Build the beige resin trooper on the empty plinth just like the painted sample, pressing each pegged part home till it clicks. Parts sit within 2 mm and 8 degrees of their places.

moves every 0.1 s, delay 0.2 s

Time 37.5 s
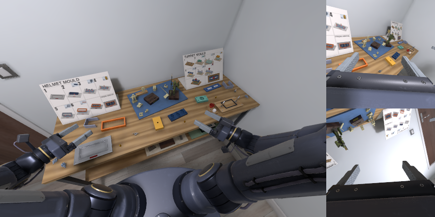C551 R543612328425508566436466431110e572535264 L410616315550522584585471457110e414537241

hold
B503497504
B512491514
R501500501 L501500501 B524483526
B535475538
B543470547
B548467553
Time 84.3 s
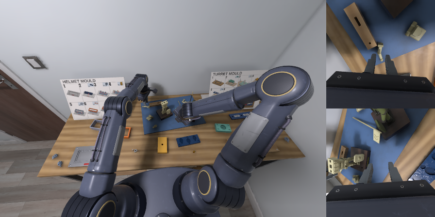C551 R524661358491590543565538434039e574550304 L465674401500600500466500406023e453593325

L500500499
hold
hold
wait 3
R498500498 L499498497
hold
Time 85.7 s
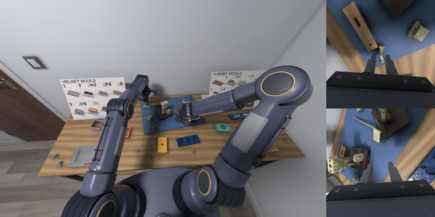C551 R524661358491590543565538434039e574550305 L465676402500600500466500406023e453597326

L500515498
L499509499
L499504499
hold
hold
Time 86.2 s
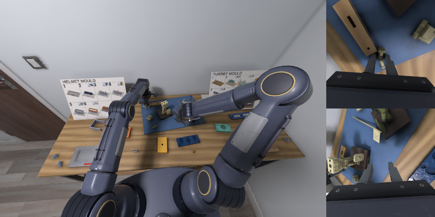C551 R524661358491590543565538434039e574550305 L465683401500600500465500406023e454602327

L499498498500500500477
hold
hold
hold
L500500499
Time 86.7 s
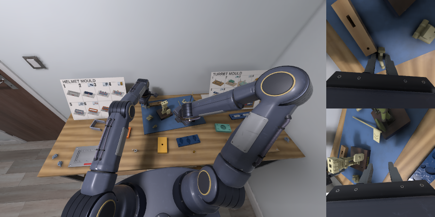C551 R524661358491590543565538434039e574550305 L465683401500600500465500406023e454602327

hold
hold
hold
L500497498
R499499500500500500488 L500493498
R498497500500500502500 L500485498501500499500
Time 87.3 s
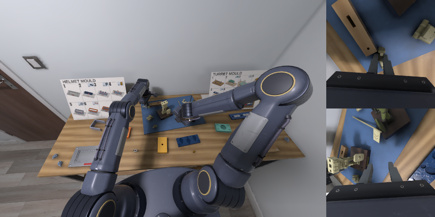C551 R524661358491590543565538434039e574550305 L465683402500600500465500406012e454602327

R494494502500501504500 L501479497502499497500
R487487506501503510500 L504473493505498492500
R478480510500504516500 L506470489508498487500
R470473513499504522500 L508466486512497482500
R465468517498505526500 L510465483513496478500
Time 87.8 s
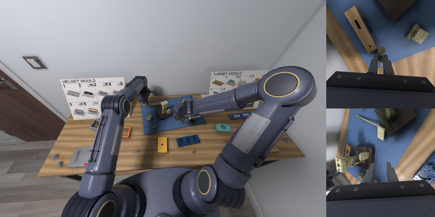C551 R520657360483588544559545432027e575549303 L466674400508600505467508406012e451591325

R463465519496505529500 L511464482513496476500
R463465519495505529500 L511464482513497476500
R463464520494504529500 L512462481513497475500
R464466518493503527500 L511463481512497476500
R467473516493502523500 L508467484511498478500
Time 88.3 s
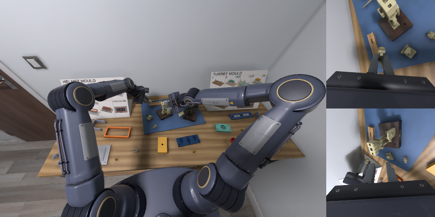C551 R501640370446574541525561425027e585555304 L472655392545584530483541410012e429566311

R471482513495501517500 L506472487509498482500
R478494510497501510500 L504481491506499488500
R485501506499500505500 L503489494504500493500
R491503503 L501495497
R496502500
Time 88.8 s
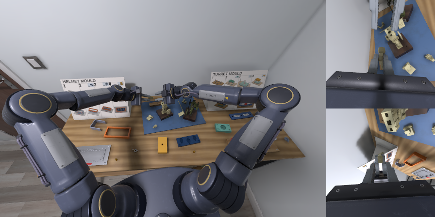C551 R487630378427557537504558418027e593572315 L476641385566561544502557418012e407564299

hold
R500500499
hold
L500499499
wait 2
L501500499
hold
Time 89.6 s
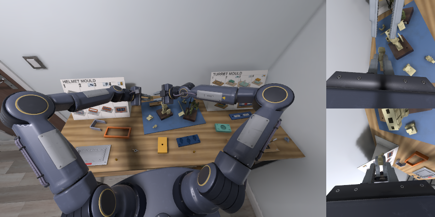C551 R485631379426556537504558418027e591574317 L476640385567559544503558419012e405565299

hold
hold
R498501500
R495503501
R490506504
R487508505499501500500
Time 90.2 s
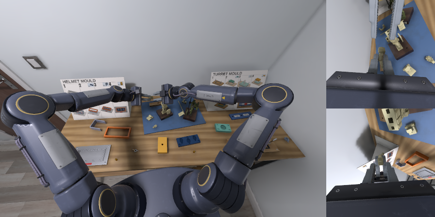C551 R485632379426556537504558418027e591574317 L477640385567559545503558419012e405565299

R489508504
R493504502500500500500
R497501501
hold
hold
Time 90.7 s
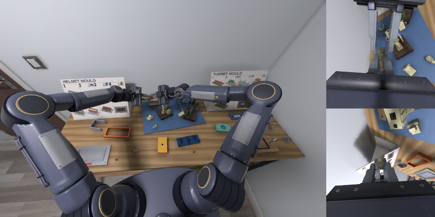C551 R480635381426557536503557418027e586575321 L477640385567559545503558419012e405565299

R500500499500500500473
hold
hold
hold
hold
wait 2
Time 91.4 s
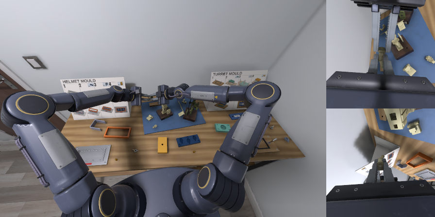C551 R479636382426557536503557418015e586575322 L477640385567559545503558419012e405565299

hold
L500499499500500500511
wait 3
R500499498
hold
L499499498
L497497497
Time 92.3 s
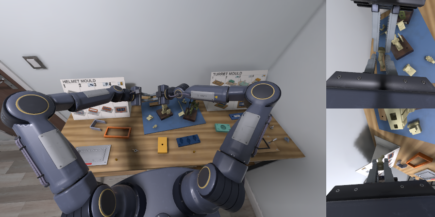C551 R479636381426557536503557418015e586575322 L477640385567559544503558419023e405565299

L493493494
R500499499 L489490491
R501495499500500499500 L488492487502501503500
R502489499499500497500 L490498484504502509500
R503477500498499492500 L496509480505504516500
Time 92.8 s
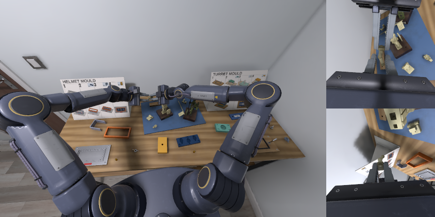C551 R479635381426557536503557418015e586575322 L474638383567559545503558419023e403563296

R505464500496498487500 L503520478506505523500
R510454501495498484500e484474490 L507527476507507528500
R515450502494498481500e479474491 L508529475507509530500
R523459504493497480500e480483497 L507528475505510529500
R533473508493497481500e484492502 L507528476503510528500
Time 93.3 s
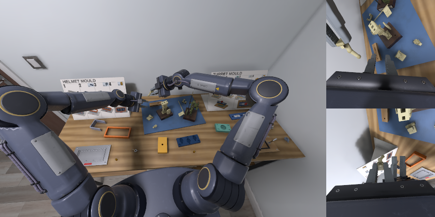C551 R482621382436570532515551415015e582566318 L473645372549574546476562426023e414552291

R541491512493497481500 L507526478502510527500
R543511512492497480500 L505520482501508522500
R536531510492496479500 L503513487501505516500
R525548506492496479500 L501507492500503509500
R515558501492496480500
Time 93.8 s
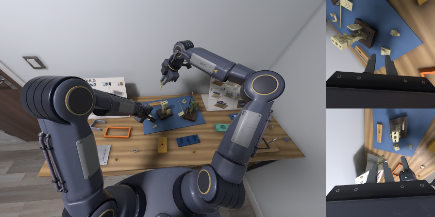C551 R500611387464592518534531411015e573562319 L476659361518587545437546438023e449544290

R508557499493497482500
R505552497494497485500
R501538496496498490500
R498525496497499494500
R497513496
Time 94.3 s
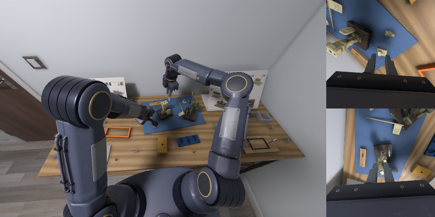C551 R508639388496600502546504411015e564572329 L477661359512588545432540439023e457544289

R497506497
hold
hold
R499499499
hold
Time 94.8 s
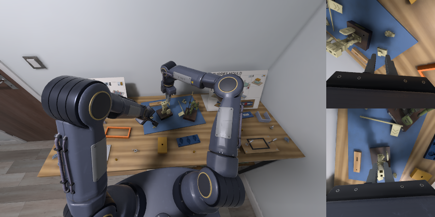C551 R507646387501600500547499412015e561575332 L477661359512588545432540439023e457544289

hold
R498500498
R498501498
R498502498
R498502499
R499503499
R499504499501500500500
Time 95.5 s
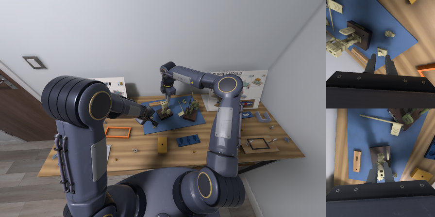C551 R506647387501600499547499412015e560575332 L477661359512588545432540439023e457544289

R500504499
R500503499
hold
R500503499
hold
hold
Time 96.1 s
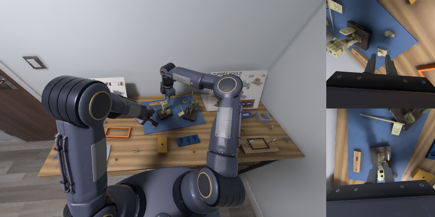C551 R506648387501600500547500412015e560575333 L477661359512588545432540439023e457544289

R500501499
R500496499
R500494499
hold
R499499499
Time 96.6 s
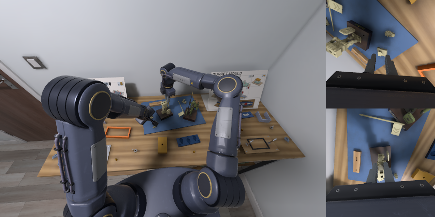C551 R506648387501600500547500412015e560575332 L477661359512588545432540439023e457544289

R499502498
R500503498
R500503499
R500503499
hold
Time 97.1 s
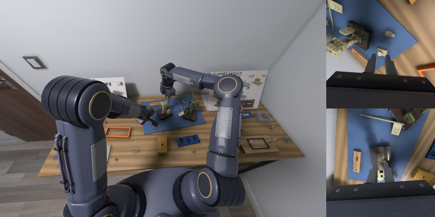C551 R506649387501600500547500412015e560575333 L477661359512588545432540439023e457544289

hold
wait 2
R500501499
R499503499
R499504498499500500500
R500505498
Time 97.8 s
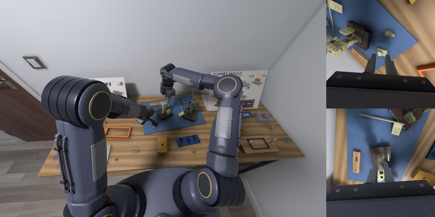C551 R506650387501600500547500412015e561576333 L477661359512588545432540439023e457544289

hold
hold
R499503498
R499501499
R499499499
R499497499
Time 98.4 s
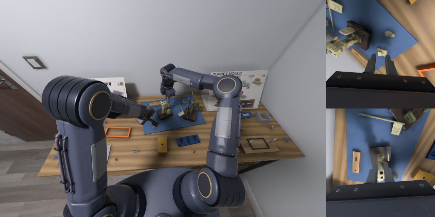C551 R506650387501600499547499412015e560576333 L477661359512588545432540439023e457545289

R499497499501500500500
hold
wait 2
R500499499
hold
hold
